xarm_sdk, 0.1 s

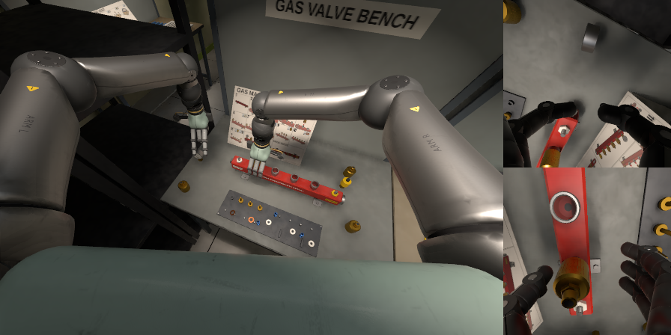R 543 -14 125, -1 1 -100, -94 33 1, 80, tips 0 -50 145, 23 47 147, 0 48 146, -23 46 146. L 647 234 180, 1 0 -100, 100 0 1, 22, tips 0 21 129, 23 -103 129, 0 -19 131, -23 -102 129. Base. Head 2 57. Camera 126 4 752, 54 2 -84, 4 -100 0
right.set_servo_cartesian([543.2, -13.8, 125.0, 179.5, 0.3, -109.4])
right.set_gripper_position(540)
right.move_thumb(0.0, -50.3, 144.7)
right.move_index(23.0, 46.7, 146.6)
right.move_middle(0.0, 47.5, 146.5)
right.move_ring(-23.0, 46.3, 146.3)
left.set_servo_cartesian([646.6, 234.2, 179.8, 179.5, 0.3, 89.9])
left.set_gripper_position(147)
left.move_thumb(0.0, 20.5, 128.6)
left.move_index(23.0, -102.8, 129.0)
left.move_middle(0.0, -19.0, 130.9)
left.move_ring(-23.0, -102.4, 129.0)
base.move(0.0, 0.0, 0.0)
head.move(2.5, 57.0)

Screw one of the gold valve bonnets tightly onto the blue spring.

right.set_servo_cartesian([565.2, -5.0, 124.2, 179.5, 0.4, -109.3])
right.set_gripper_position(528)
right.move_thumb(0.0, -48.2, 144.7)
right.move_index(23.0, 46.3, 146.4)
right.move_middle(0.0, 48.2, 146.9)
right.move_ring(-23.0, 46.6, 146.3)
left.set_servo_cartesian([647.2, 234.0, 179.2, 179.5, 0.2, 89.9])
left.move_thumb(0.0, 20.4, 128.6)
left.move_index(23.0, -102.8, 129.3)
left.move_middle(0.0, -19.1, 130.8)
left.move_ring(-23.0, -101.7, 129.6)
